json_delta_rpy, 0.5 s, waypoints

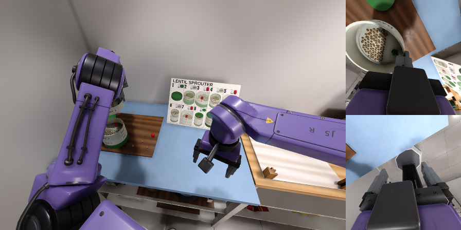R 358 23 239, 0 0 -100, 0 -100 0, 94. L 511 569 225, 1 0 -100, 88 -48 1, 4. Base. Camera 124 40 631, 66 35 -67, 47 -88 0

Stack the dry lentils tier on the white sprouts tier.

{"right": {"position": {"x": -0.1, "y": -0.2, "z": 0.1}}, "left": {"position": {"x": -46.3, "y": 14.4, "z": -18.7}, "rotation": {"roll": 0.0, "pitch": 0.3, "yaw": 37.2}, "grip": 0.00}, "base": {"forward": 0.2, "left": 0.0, "turn_left": 0.0}}
